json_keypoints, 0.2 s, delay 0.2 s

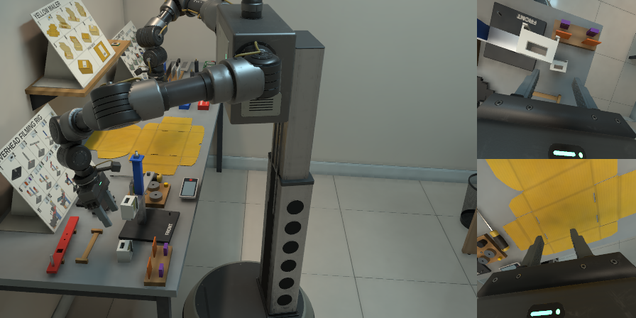R 340 -420 188, 0 0 -100, -36 -93 0, 53. L 490 256 151, -37 6 -93, 18 98 0, 65. Base. Camera 338 1418 1002, -16 -85 -50, -99 16 4
{"right": {"points": [339.3, -420.6, 307.8, 352.6, -386.4, 187.9, 326.7, -454.2, 187.6]}, "left": {"points": [535.0, 248.7, 261.6, 497.7, 298.1, 150.5, 482.8, 214.8, 150.7]}, "base": [0.0, 0.0, 0.000]}

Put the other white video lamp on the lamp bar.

{"right": {"points": [339.0, -420.5, 307.9, 352.4, -386.2, 188.1, 326.4, -454.0, 187.8]}, "left": {"points": [546.5, 258.6, 183.3, 493.7, 308.8, 79.0, 481.5, 225.1, 79.2]}}
